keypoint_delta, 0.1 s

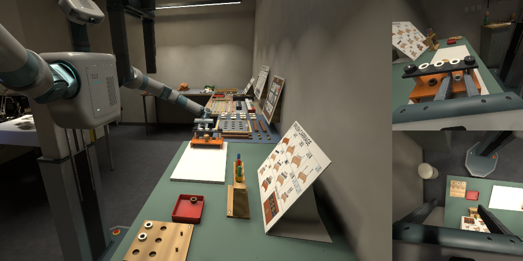R -132 16 523, 0 100 0, 20 0 98, 128. L 21 458 1313, -15 35 -92, -99 0 16, 32. Base. Camera 528, -1 30 95, 100 3 0

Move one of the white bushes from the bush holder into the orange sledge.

R500500500 L500500500493501501508501499 B500500500
